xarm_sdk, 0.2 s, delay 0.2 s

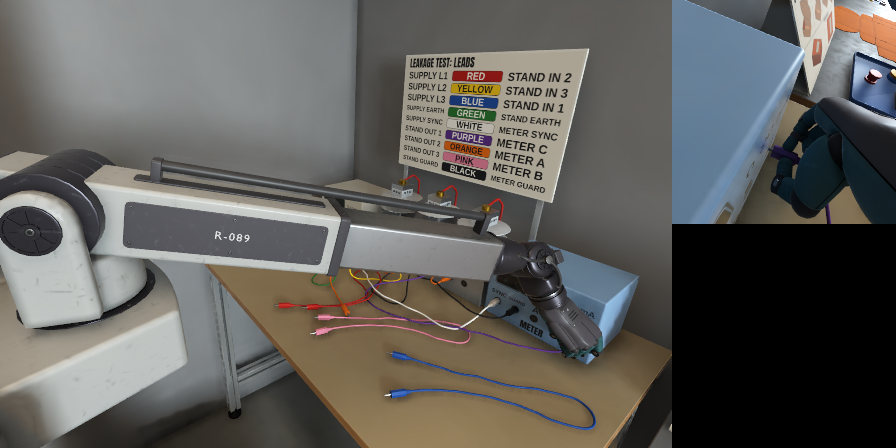R 727 -495 35, 39 6 -92, -18 -97 -14, 0, tips 15 37 104, 19 57 103, 7 32 70, -8 29 64, -17 31 56. Base. Camera -52 -545 557, 69 62 -38, 67 -74 1
arm.set_servo_cartesian([726.8, -494.9, 35.0, -171.3, -21.4, -13.8])
arm.set_gripper_position(0)
arm.move_thumb(14.8, 36.7, 103.8)
arm.move_index(19.1, 57.5, 102.9)
arm.move_middle(6.9, 32.3, 70.1)
arm.move_ring(-8.1, 28.9, 63.7)
arm.move_little(-17.2, 31.0, 56.1)
base.move(0.0, 0.0, 0.0)

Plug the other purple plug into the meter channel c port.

arm.set_servo_cartesian([738.4, -494.2, 34.4, -171.6, -21.4, -16.2])
arm.move_thumb(20.3, 58.4, 89.1)
arm.move_index(24.1, 38.6, 88.2)
arm.move_middle(6.9, 32.3, 70.2)
arm.move_ring(-8.6, 29.3, 62.6)
arm.move_little(-15.9, 31.1, 56.2)
base.move(0.1, -0.2, 0.0)
